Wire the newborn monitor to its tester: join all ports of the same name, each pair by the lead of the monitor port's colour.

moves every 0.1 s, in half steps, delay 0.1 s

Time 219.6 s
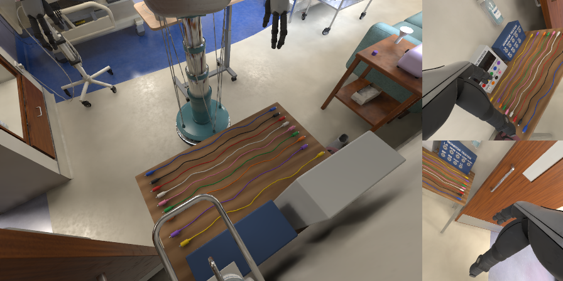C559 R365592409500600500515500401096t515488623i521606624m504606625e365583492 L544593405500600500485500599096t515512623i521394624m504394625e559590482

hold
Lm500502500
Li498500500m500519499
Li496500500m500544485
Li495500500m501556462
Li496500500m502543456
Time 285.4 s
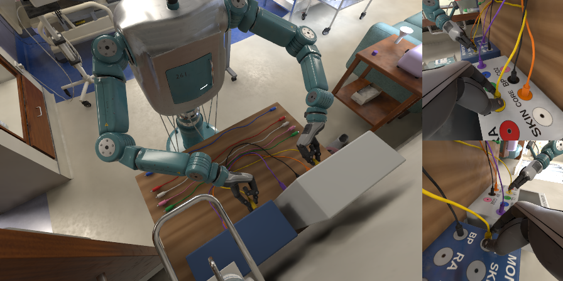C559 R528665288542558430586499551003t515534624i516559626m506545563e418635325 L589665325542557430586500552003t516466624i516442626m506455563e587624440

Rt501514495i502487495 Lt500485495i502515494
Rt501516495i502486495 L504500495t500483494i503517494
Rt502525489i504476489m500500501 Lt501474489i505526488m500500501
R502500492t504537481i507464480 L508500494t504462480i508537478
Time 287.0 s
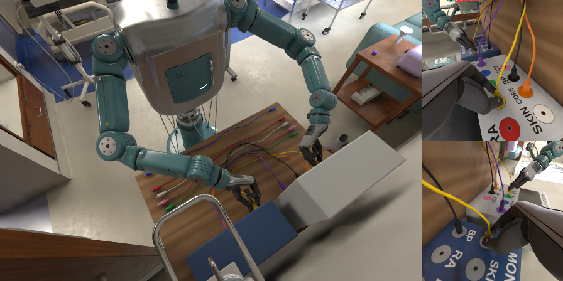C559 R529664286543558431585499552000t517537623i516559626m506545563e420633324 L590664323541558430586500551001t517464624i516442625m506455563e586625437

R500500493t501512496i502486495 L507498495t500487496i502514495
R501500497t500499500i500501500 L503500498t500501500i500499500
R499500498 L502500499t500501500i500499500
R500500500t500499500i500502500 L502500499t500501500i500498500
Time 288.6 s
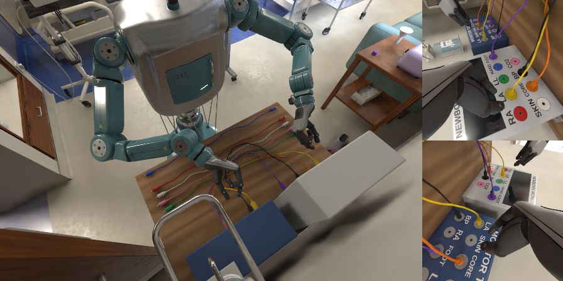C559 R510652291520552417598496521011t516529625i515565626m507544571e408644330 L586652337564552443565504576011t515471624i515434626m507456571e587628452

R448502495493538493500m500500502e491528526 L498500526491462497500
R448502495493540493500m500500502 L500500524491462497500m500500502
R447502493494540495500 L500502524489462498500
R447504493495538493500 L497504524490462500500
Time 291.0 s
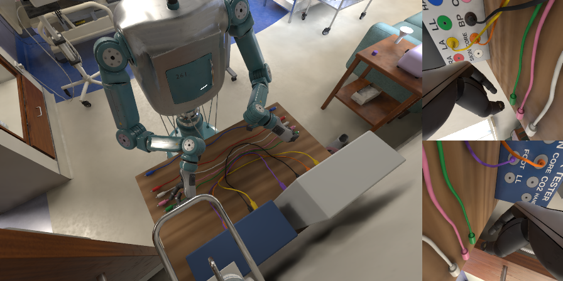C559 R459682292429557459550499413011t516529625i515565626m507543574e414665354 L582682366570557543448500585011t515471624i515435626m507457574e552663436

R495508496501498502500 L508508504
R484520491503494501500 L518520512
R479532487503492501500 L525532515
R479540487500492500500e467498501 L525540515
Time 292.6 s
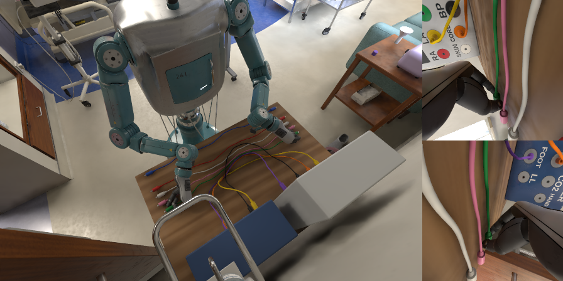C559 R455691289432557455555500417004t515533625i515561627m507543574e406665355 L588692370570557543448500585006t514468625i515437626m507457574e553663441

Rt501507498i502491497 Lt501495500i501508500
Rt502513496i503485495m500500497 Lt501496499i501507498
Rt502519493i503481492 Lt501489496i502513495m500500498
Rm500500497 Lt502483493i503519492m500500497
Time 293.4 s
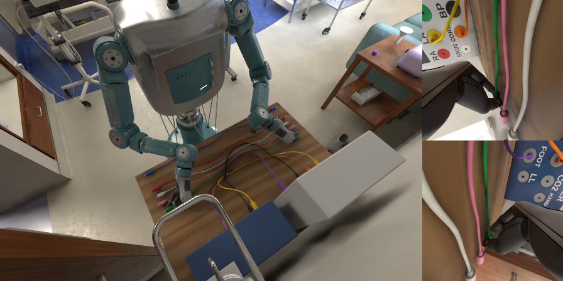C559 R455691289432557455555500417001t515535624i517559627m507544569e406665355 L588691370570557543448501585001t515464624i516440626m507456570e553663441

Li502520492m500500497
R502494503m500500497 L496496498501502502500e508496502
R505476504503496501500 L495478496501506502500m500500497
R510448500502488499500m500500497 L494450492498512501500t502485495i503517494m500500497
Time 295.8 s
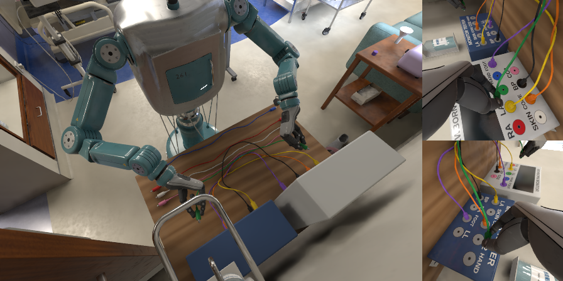C559 R485655277524558422596500530003t516534625i516559626m507545563e386638333 L574654335564557449562500578002t515465625i516441626m507455563e578642444

R519570478500468500500i501491497 L492510464500536500500t501486495i502515495
R515586483502476499500i501490497 L496518466501534502500t502484494i503516494
R510586486499486498500 L501528470501530502500t501489497i502511497
R509574489499492498500 L506534474498522501500t501488497i502513496
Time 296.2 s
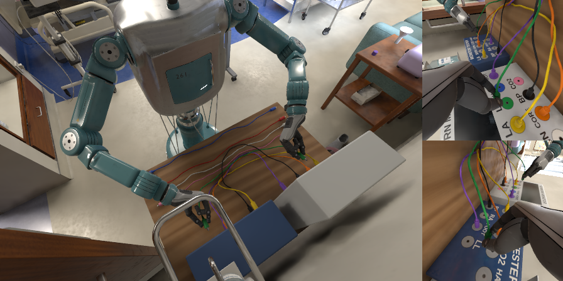C559 R489670273539558429588500548003t516534625i516559626m507545563e388636330 L573657327549558435580500560002t515465624i516441626m507455563e581636442

R509560489500494500500 L510536476498516501500t500491498i501510497
R508542487t501509498 L510530479500510500500
R508526487 L512518482t501491497
R506512491500498500500 L507510488
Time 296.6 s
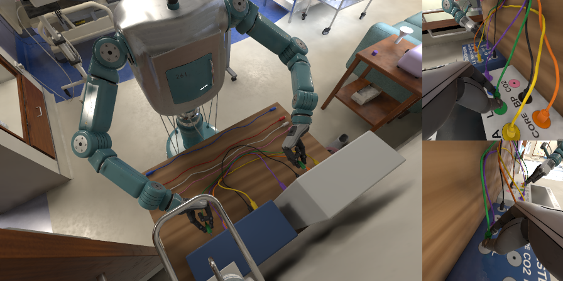C559 R490681271542557430586499551003t516535624i515559626m507545563e393640331 L575663322542557430585501552003t515465625i515440626m507455563e582634438

R504504495
hold
hold
hold
R502498496499500503500 L505500497
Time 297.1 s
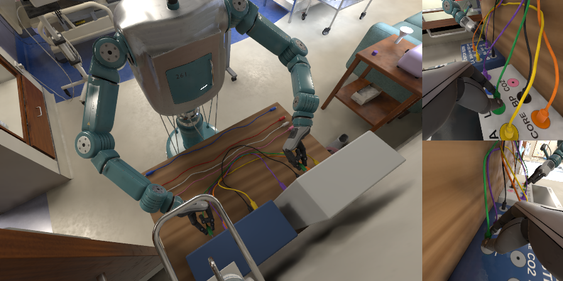C559 R491683269543557430586499552003t516534625i516559626m507545563e395642331 L575665321542557430586501552003t515465625i515440626m507455563e581634436

R506496491 L509500492
R508498490 L508500490
R506500491 L504500492
R504498492 L503500493
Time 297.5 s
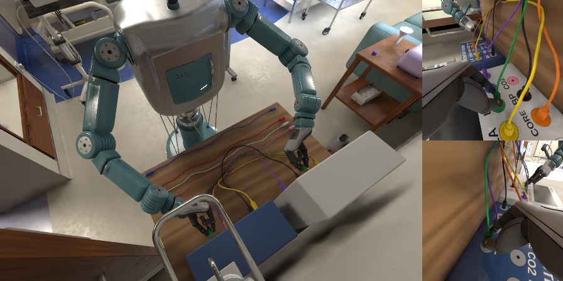C559 R492682268542558430586501552003t516534625i516559626m507545563e397641331 L577665319542557430586500552003t515465625i515440626m507455563e581634435

R504498492 L504500492
R502500492 L504498492
R502500492t500510497i502489497 L504498492
R502498492t499512496i502487496 L505498494t501490497
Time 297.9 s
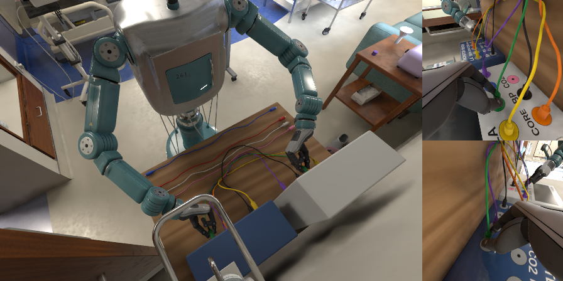C559 R493682267542558430586500552003t516534625i516559626m507545563e399641330 L577665318542558430586501552003t515465625i516441626m507455563e581634434

Rt500514495i503485495 Lt500488496i502512496
Rt500515495i503483494 Lt500486496i502514495
Rt500516494i503482493 Lt501485495i503516494
Rt500522492i503476490 Lt501480493i504521492m500500501
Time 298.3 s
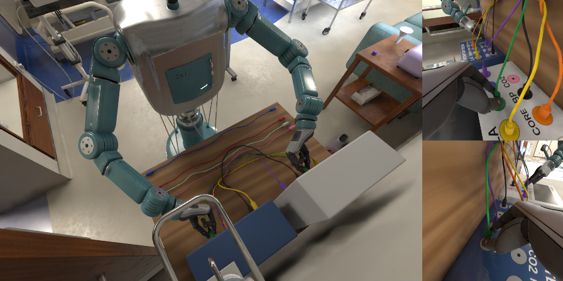C559 R493682266542558430586500552002t516535624i517559626m507545563e399641330 L577665318542557430586500552002t516465624i516441626m507455563e581634433

R502500492t503534484i506465481m500500501 L505500497t503467484i506532483
R502500489t504541477i507459474 L507500495t505459477i508540475
R504500488i506458473 L507500493t505459477i507541475
R504498485t507540477 L510500490
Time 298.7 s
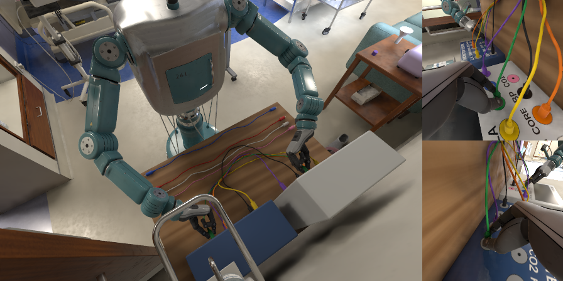C559 R493682266542558430586500552001t515536624i518559626m507545563e399641330 L578665318542557430586500552001t515464624i517441626m507455563e581634433

R505496482m500500499 L512498489m500500499
R506496481 L514498488i509541474
R507496478 L515498487
R506496477 L516498484
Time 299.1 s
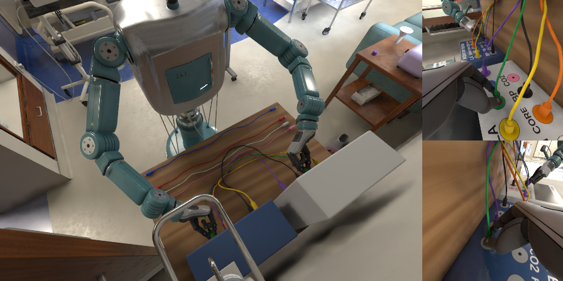C559 R493682265542559431585500552000t515537624i516559626m507545563e401641330 L578664317542558430586501551000t515463624i516441626m507455563e581633432

R506494474 L517498486
R507494471 L519496485
hold
R504496478
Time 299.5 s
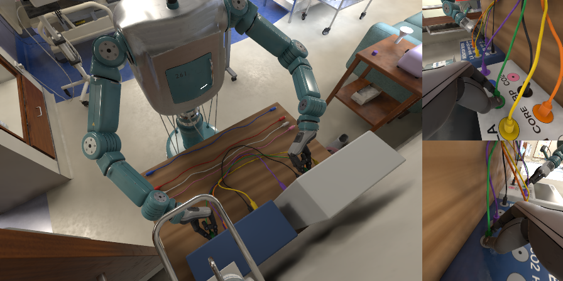C559 R494682264542559431585500553000t516538624i516560626m507545563e402641329 L579665316541558430586501551000t516463624i516441626m507455563e580633431

hold
hold
R503498486t502521491i504475490 L512498489t502478491i504523490
R502498492t499500500i500499500 L507498495t499500500i500501500
R499498496t500499500i500501500 L503498498t500501500i500499500
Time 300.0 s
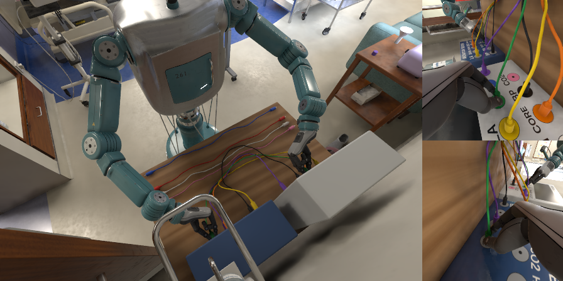C559 R494682264543559431585500553000t516538624i516560626m507545563e402641329 L579665316541558430586501551000t516463624i516441626m507455563e580633431

R499498498t501499500i501502500 L502500499t500502500i500499500
Rt500499500i500501500 L500500500t500502500i500499500
R499496503t500498500i500501500 L498498504500500500500t500502500i500498500
R496480508t500493500i500504499m500499504 L494484509t500506500i500495499m500501504
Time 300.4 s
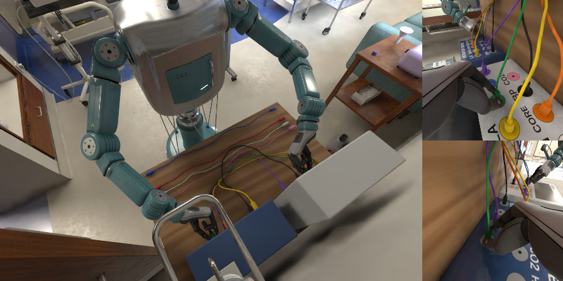C559 R494682264542558430586500552004t516535624i516563627m507545563e401641330 L579664316542557430586500552005t516466624i515438626m507455563e581633432

R490460514t499494500i499503498 L490466517i500496499
R488436518i499501499m499499508 L486450529500496500500i500499499m499501508
R487418521 L486446539500490500500t499501500
R484408523500508500500 L492464544500480500500
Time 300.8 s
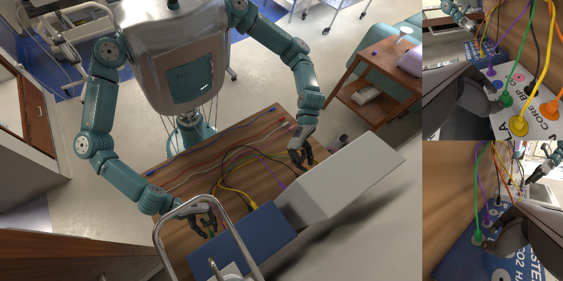C559 R492674267542558430586500551011t515529624i515566625m507543567e396638329 L577658320543557430585500552011t516471624i516434625m507456567e583631435

R479410526499516498500m500501503 L499482542497470499500m500499503
R475436527499526498500m500500502 L504494538496464501500m500500502
R473462524501534497500m500500502 L509498538496462501500m500500502
R472480519499538496500m500500502 L509500535496462501500m500500502
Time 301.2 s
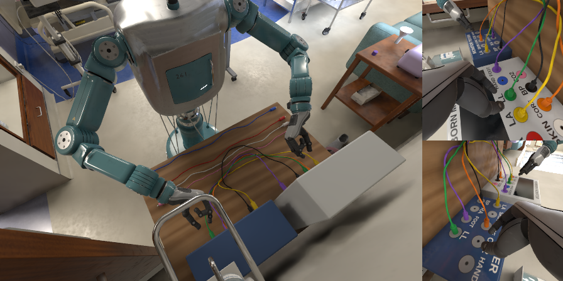C559 R487656272534557425591501542011t515529624i515566626m506544572e387631328 L577653329556556439573501568011t515471624i516435625m506456572e583634443

R472486516498540494500 L509500535497462499500m500500502
R474492515499540496500 L509502535497462499500
R474496515498540497500 L509502535496462501500e483526504
R473500514498540497500m500500501 L511502534496464501500e483524500
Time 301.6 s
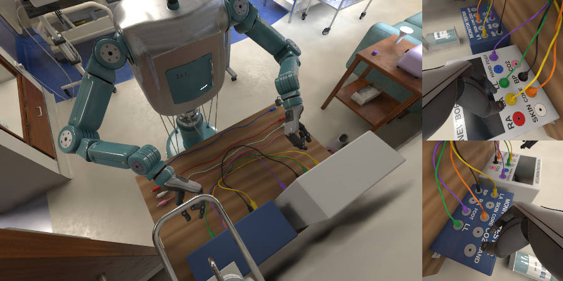C559 R481653276514556418599498515011t515529624i515566626m506543574e384637333 L579653337570555455552503585010t515471624i516435625m506457574e578642446

R473500514498540497500 L510504532497464499500e478526496
R475502513498540497500 L510504532497462499500
R476504514498540497500i500499500 L509504535497462499500
R474508515498538497500 L509508535498462501500
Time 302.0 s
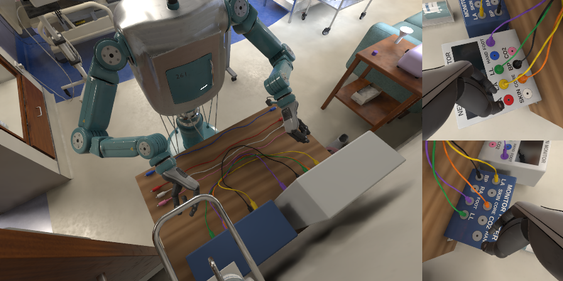C559 R475653278494555417599496490011t515529624i515565626m506543574e388646338 L581653344579555471531506595010t515471624i516435625m506457574e574647445

R473506514498538497500 L510508532498464501500
R474508515499540498500 L508510533497464499500
R475512517499540498500 L508512536497462499500
R475516517500538500500 L508516536498462501500
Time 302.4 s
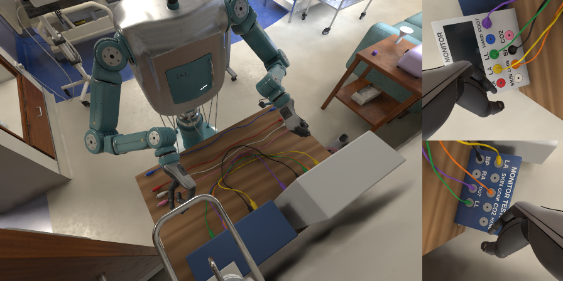C559 R469654281472554421592492462010t515529624i515565626m506543574e395653342 L584655352583555492504508600010t515471624i516435625m506457574e569652443

R472520516500538500500 L505520535501464502500
R472526519502540499500 L502528535501464502500
R473534524503540501500e530520518 L499538537504464502500
R474554533507536503500e523520523 L488556540506466505500
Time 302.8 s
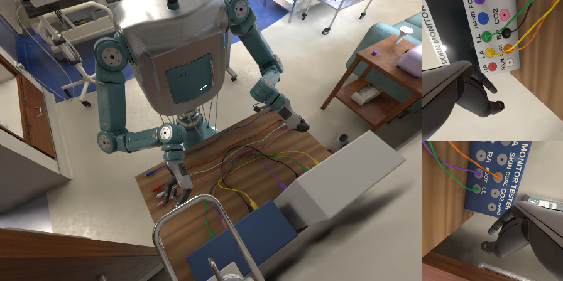C559 R461659286449555434575492435010t515529624i515565626m506543574e402658346 L585659362581556517474509596010t515471624i516435625m506457574e564656441

R473572538509532506500 L482572541509468506500
R476576536509526506500 L480576535509476506500
R482570530508518504500 L483568529506484505500e478516510
R487556521506510501500 L486554519504490502500
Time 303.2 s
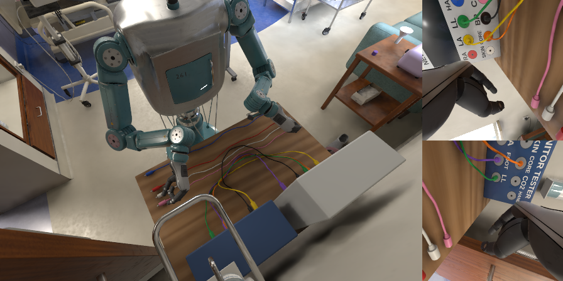C559 R455670293435556449560497420010t515529624i515565626m506543574e405663353 L582671370574557536454503589010t515471624i516435625m506457574e556661441

R490542514503506501500 L492538513
R496522508 L496520505
R499508503
hold
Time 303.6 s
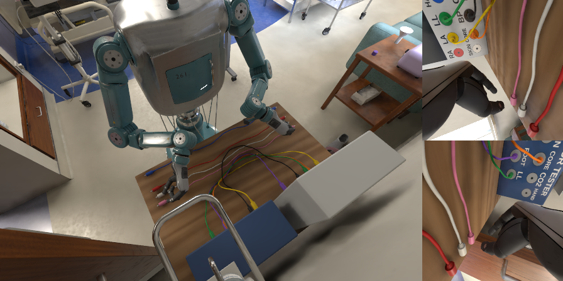C559 R453681298430557456553500415010t515529624i515565626m506543574e405665357 L580682374571557542449500586010t515471624i516435625m506457574e554663443

L500500500
R499502498 L501502502
R490512492500498500500 L510512508501498502500
R481526486 L521524513
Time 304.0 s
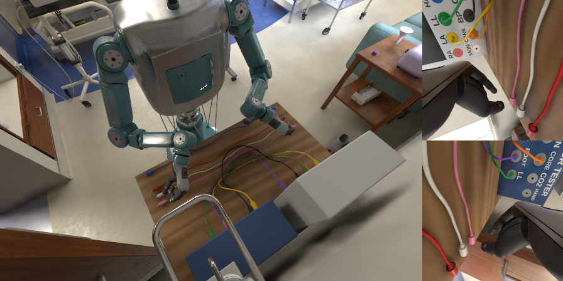C559 R453682297431557456554500416010t515529624i515565626m506543574e404665357 L580682375571557542449500586010t515471624i516435625m506457574e554663443

R476536483502496499500 L525534515
R477540484 L522540514
R484534491500498500500 L514534510
R495524496 L505522504
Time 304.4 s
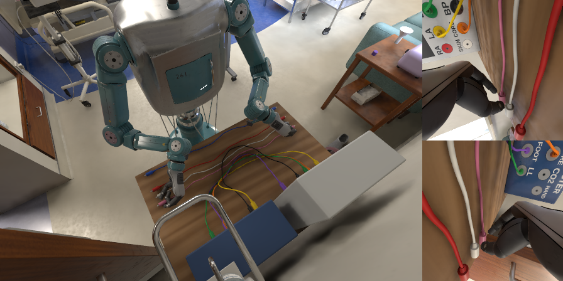C559 R448688294432558455555500417010t515529624i515565626m506543574e399665358 L584689377570557543448499585010t515471624i516435625m506457574e555663448

R499512498 L501512502
R500504500
Rt502499501
Lt502501501
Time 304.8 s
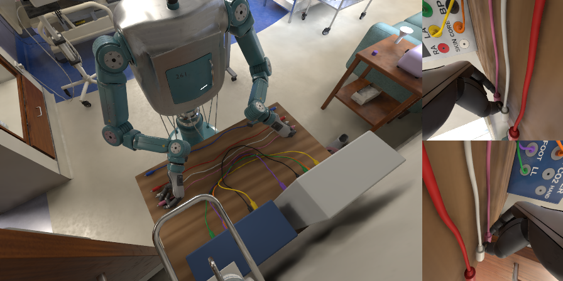C559 R448691294432557455555500417010t514529624i515565626m506543574e398665358 L585691378570557543448499585010t513470624i516435625m506457574e555664448

Lt503501501
Lt503502501i499501500
Rt503499501
Rt503499500 Lt504502500
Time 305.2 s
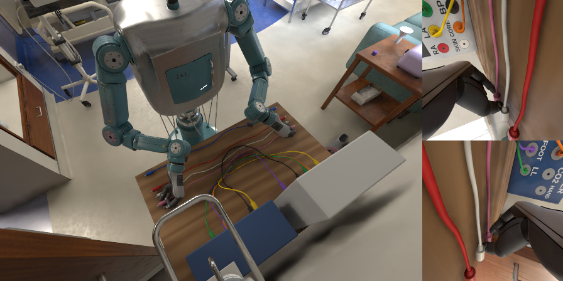C559 R448691294432557455555500417010t514529625i515565626m506543574e398665358 L585691378570558543448499585009t513470624i515435625m506457574e555664448

Rt502505500i501494500 Lt502495500i500504500
Rt502507500 Li501505500
Rt501506500i501493500
Rt500505500i501492500 Lt501495500i501506500
Rt500503499i500494499 L500502500500498500500t500495500i501506500
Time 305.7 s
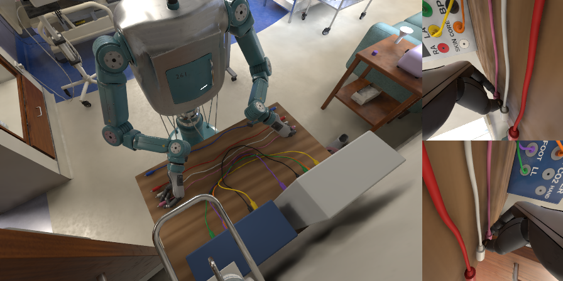C559 R448691294432557455555500417004t515534625i516561626m506543574e398665359 L585692378570557543448500586004t515466625i515438626m506457574e555664449

Rt501510497i502489496m500500498 Lt500498499i500504499
Rt502516494i503483493m500500497 Lt501492497i502509496m500500498
Rt502518493i503482492 Lt502485495i503515494m500500497
Rt502519493i503481492m500500497 Lt502483494i503518493
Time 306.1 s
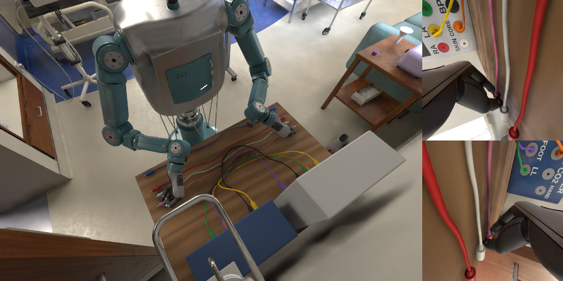C559 R448691294432557455555500417002t515535625i516559626m506543573e398665359 L585692378570557543447500585003t515465625i515439626m506456574e554664448

Rm500500497 Lm500500497
Rt502516495i503482494m500500497 Lm500500497
Rt502518494i504481493m500500497 Lm500500497
R502494499500498500500m500500497 L499494498500502500500m500500497
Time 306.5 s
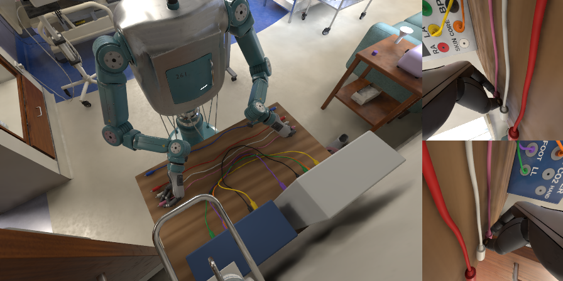C559 R448691294432557455555500417001t515535624i516559626m506544570e398665359 L585692378570557543447500585001t515464624i515440625m506456570e554664448

R504478499500496500500i503481493m500500497 L497476495500506500500
R511458498500490500500m500500497 L497452488500512500500t501488496i502513496m500500497
R518436495500484500500t502514496i500485495m500500497e492484474 L497430478501518502500t501493498i501508498m500500497e529482492
R524424493500478500500t502509498i501490497m500500497e492480467 L496418469500526500500m500500497
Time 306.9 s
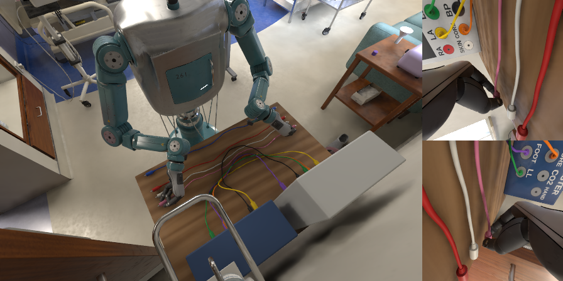C559 R449687294434557452559500419001t514535624i516559626m506544566e398664357 L585687376572557540451500587001t515464624i516440625m506456567e556663448

R532418490500472500500m500501498 L495412460500534500500m500500497
R535420488500466500500 L494416456500538500500t501493498m500499498
R537428487500464500500t502510497 L491428455500538500500i502510497m500499498
R536440485500466500500t502511497 L488442455500538500500t501491497i502511496
